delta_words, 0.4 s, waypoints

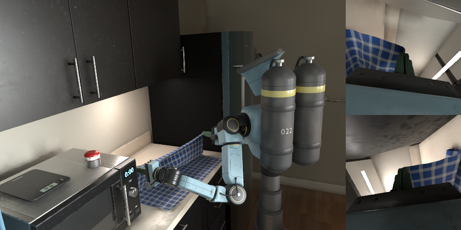R 171 599 1713, -75 2 66, 1 100 -3, 2. L -211 591 1218, -82 4 58, -5 -100 1, 2. Camera 1678, -2 26 97, 100 7 0

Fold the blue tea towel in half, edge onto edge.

R right 0 tipaway 0 close 2 L right 0 tipaway 0 close 2
